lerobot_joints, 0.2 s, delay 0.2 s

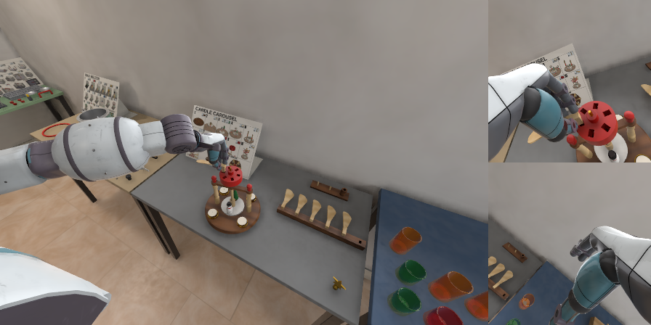R joints 1 113 15 120 91 -56 42, 560 -410 1331, 0 0 -100, 100 0 0, 119, tips 21 -14 152, 30 130 154, 6 130 155. L joints 58 69 -61 125 41 -63 65, 604 281 1055, 9 -12 -99, -99 -6 -8, 8, tips 21 -43 153, 34 -72 154, 9 -73 154. Torso joints 567. Base. Head 18 42. Camera 108 26 1554, 71 23 -67, 31 -95 0
{"right_j1.pos": 1.3, "right_j2.pos": 113.3, "right_j3.pos": 15.0, "right_j4.pos": 120.2, "right_j5.pos": 90.7, "right_j6.pos": -55.8, "right_j7.pos": 41.6, "right_grip.pos": 100, "right_thumb_x.pos": 21.3, "right_thumb_y.pos": -13.5, "right_thumb_z.pos": 151.9, "right_index_x.pos": 29.9, "right_index_y.pos": 129.6, "right_index_z.pos": 153.6, "right_middle_x.pos": 5.7, "right_middle_y.pos": 130.3, "right_middle_z.pos": 154.5, "left_j1.pos": 57.6, "left_j2.pos": 69.4, "left_j3.pos": -60.8, "left_j4.pos": 124.8, "left_j5.pos": 41.2, "left_j6.pos": -62.9, "left_j7.pos": 65.5, "left_grip.pos": 7, "left_thumb_x.pos": 21.0, "left_thumb_y.pos": -43.4, "left_thumb_z.pos": 152.8, "left_index_x.pos": 34.0, "left_index_y.pos": -71.5, "left_index_z.pos": 154.2, "left_middle_x.pos": 9.3, "left_middle_y.pos": -72.8, "left_middle_z.pos": 153.9, "t1.pos": 567.5, "forward.pos": 0.0, "left.pos": 0.0, "turn_left.pos": 0.0, "pan.pos": 18.0, "tilt.pos": 42.0}

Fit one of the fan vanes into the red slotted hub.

{"right_j1.pos": 1.3, "right_j2.pos": 113.3, "right_j3.pos": 15.0, "right_j4.pos": 120.2, "right_j5.pos": 90.8, "right_j6.pos": -55.7, "right_j7.pos": 41.6, "right_grip.pos": 100, "right_thumb_x.pos": 21.3, "right_thumb_y.pos": -13.4, "right_thumb_z.pos": 152.0, "right_index_x.pos": 30.0, "right_index_y.pos": 129.5, "right_index_z.pos": 153.6, "right_middle_x.pos": 5.7, "right_middle_y.pos": 130.2, "right_middle_z.pos": 154.5, "left_j1.pos": 56.1, "left_j2.pos": 69.1, "left_j3.pos": -61.3, "left_j4.pos": 124.1, "left_j5.pos": 39.4, "left_j6.pos": -61.7, "left_j7.pos": 66.1, "left_grip.pos": 0, "left_thumb_x.pos": 23.3, "left_thumb_y.pos": -64.8, "left_thumb_z.pos": 145.5, "left_index_x.pos": 31.8, "left_index_y.pos": -60.1, "left_index_z.pos": 150.1, "left_middle_x.pos": 8.4, "left_middle_y.pos": -63.8, "left_middle_z.pos": 150.0, "t1.pos": 567.5, "forward.pos": 0.1, "left.pos": 0.0, "turn_left.pos": 0.0, "pan.pos": 18.0, "tilt.pos": 42.0}
